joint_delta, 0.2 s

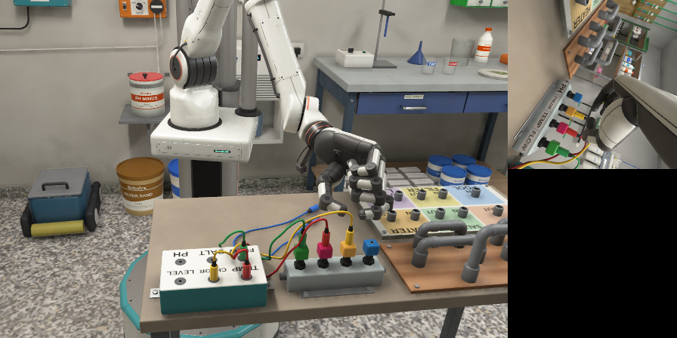R joints -43 28 117 31 -48 -78, 655 419 130, 94 -13 -31, 13 99 -2, 6, tips 24 47 154, 25 87 157, 9 61 105, -14 57 94, -30 55 84. Torso joints 527. Base. Camera 1348 288 547, -90 -7 -43, -9 100 3

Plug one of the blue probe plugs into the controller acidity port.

R497457550450509574500t500500500i500500500m500500500r500500500l500500500 B500500500
